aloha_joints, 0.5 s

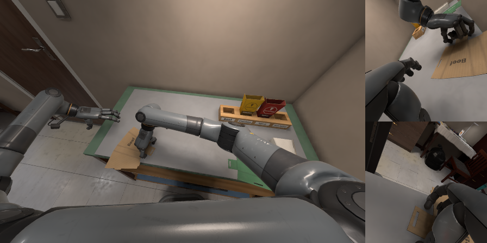R joints 54 5 -65 74 86 -80 -77, 394 167 16, 0 1 -100, -83 56 0, 38, tips 17 8 114, 27 82 115, 6 44 75, -13 40 67. L joints 18 63 -13 78 110 -80 -81, 521 409 77, 4 -15 -99, -22 96 -16, 96, tips 17 37 106, 32 -130 107, 6 -131 107, -21 -131 104. Torso joints 666. Base. Camera 123 -3 631, 59 -2 -81, -4 -100 0
[0.312, 1.104, -0.234, 1.355, 1.919, -1.404, -1.421, 1.00, 0.017, 0.037, 0.106, 0.032, -0.130, 0.107, 0.006, -0.131, 0.107, -0.021, -0.131, 0.104, 0.941, 0.085, -1.137, 1.299, 1.509, -1.395, -1.343, 0.40, 0.017, 0.008, 0.114, 0.027, 0.082, 0.115, 0.006, 0.044, 0.075, -0.013, 0.040, 0.067, 0.666, 0.000, 0.000, 0.000]

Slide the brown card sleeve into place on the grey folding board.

[0.314, 1.102, -0.235, 1.352, 1.919, -1.405, -1.421, 1.00, 0.017, 0.037, 0.106, 0.032, -0.130, 0.106, 0.006, -0.131, 0.107, -0.020, -0.131, 0.104, 0.934, 0.076, -1.146, 1.276, 1.501, -1.384, -1.360, 0.27, 0.017, 0.018, 0.107, 0.026, 0.075, 0.109, 0.006, 0.044, 0.075, -0.013, 0.041, 0.067, 0.665, 0.000, 0.000, 0.000]
